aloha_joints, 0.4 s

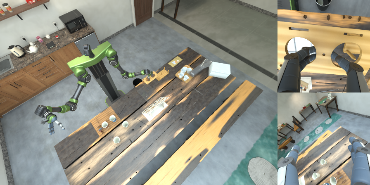R joints 58 71 87 78 -95 107, 578 -655 826, 84 -20 -51, -42 -83 -37, 126, tips 0 -75 146, 12 74 147, -12 74 147. L joints 53 10 96 -24 -70 -142, 357 655 167, 4 5 -100, 1 100 5, 33, tips 0 25 145, 12 -26 146, -12 -26 146. Torso joints 731. Base. Camera 1203 -141 1850, -39 24 -89, 62 78 -6
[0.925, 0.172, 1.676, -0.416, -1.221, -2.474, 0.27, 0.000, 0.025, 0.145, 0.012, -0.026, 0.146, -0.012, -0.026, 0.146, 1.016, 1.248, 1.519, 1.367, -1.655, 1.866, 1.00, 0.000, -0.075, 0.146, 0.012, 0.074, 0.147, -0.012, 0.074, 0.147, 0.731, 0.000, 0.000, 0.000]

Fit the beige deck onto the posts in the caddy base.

[0.924, 0.171, 1.679, -0.416, -1.223, -2.474, 0.15, 0.000, 0.002, 0.137, 0.012, -0.006, 0.139, -0.012, -0.005, 0.139, 1.017, 1.248, 1.516, 1.368, -1.655, 1.864, 1.00, 0.000, -0.075, 0.146, 0.012, 0.074, 0.147, -0.012, 0.074, 0.147, 0.731, 0.000, 0.094, 0.000]
